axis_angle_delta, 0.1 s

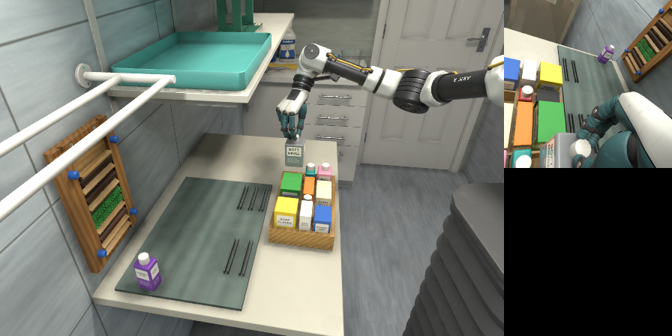R 431 -515 214, -6 10 -99, 62 78 4, 15, tips 15 30 124, 24 60 125, 5 60 125, -10 43 56, -22 42 51. Base. Camera 490 442 696, 7 -84 -54, -100 -7 -2

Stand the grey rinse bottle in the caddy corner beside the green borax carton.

position: 0.1 -0.1 -1.0; rotation: 0.76 0.21 0.61 2.5; gripper: 0.0; thumb: 0.2 1.6 -0.5; index: -0.2 -0.9 -0.3; middle: 0.0 -0.8 -0.3; ring: 0.0 -0.1 0.0; little: 0.0 0.0 0.0
base: 0.0 0.0 0.0
